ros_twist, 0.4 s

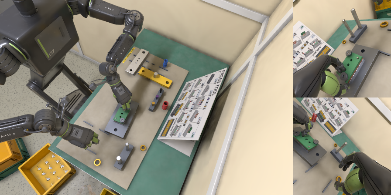R 441 -286 166, -1 0 -100, 97 25 -1, 37, tips 15 20 125, 24 73 126, 6 72 125, -10 40 66, -21 39 60. L 461 -43 88, 0 0 -100, -93 36 0, 37, tips 15 -21 124, 24 -73 125, 7 -73 125, -10 -40 66, -21 -39 59. Base. Camera 719 -380 972, -16 44 -88, 89 46 7

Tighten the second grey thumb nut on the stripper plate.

right_twist: {linear: {x: 0.000, y: 0.000, z: 0.000}, angular: {x: 0.00, y: 0.00, z: 0.00}}
right_gripper: {position: 0.037}
right_thumb: {thumb_x: 0.000, thumb_y: 0.000, thumb_z: 0.000}
right_index: {index_x: 0.000, index_y: 0.000, index_z: 0.000}
right_middle: {middle_x: 0.000, middle_y: 0.000, middle_z: 0.000}
right_ring: {ring_x: 0.000, ring_y: 0.000, ring_z: 0.000}
right_little: {little_x: 0.000, little_y: 0.000, little_z: 0.000}
left_twist: {linear: {x: 0.000, y: -0.001, z: 0.002}, angular: {x: 0.00, y: -0.01, z: 1.47}}
left_gripper: {position: 0.038}
left_thumb: {thumb_x: 0.000, thumb_y: 0.000, thumb_z: 0.000}
left_index: {index_x: 0.000, index_y: 0.000, index_z: 0.000}
left_middle: {middle_x: 0.000, middle_y: 0.000, middle_z: 0.000}
left_ring: {ring_x: 0.000, ring_y: 0.000, ring_z: 0.000}
left_little: {little_x: 0.000, little_y: 0.000, little_z: 0.000}
cmd_vel: {linear: {x: 0.000, y: 0.000}, angular: {z: 0.000}}
